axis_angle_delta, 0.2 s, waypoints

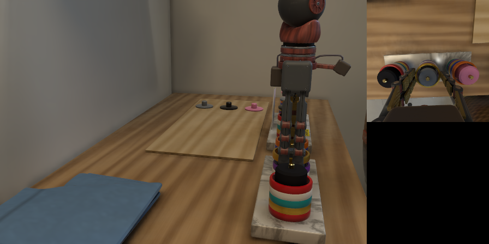R 423 285 110, 0 0 -100, -10 -100 0, 71. Base. Camera 505 1030 372, 17 -95 -27, -98 -18 -1

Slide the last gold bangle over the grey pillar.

position: -0.1 0.0 -0.9; rotation: -0.14 -0.17 0.98 0.2; gripper: 6.2
base: 0.0 0.0 0.0
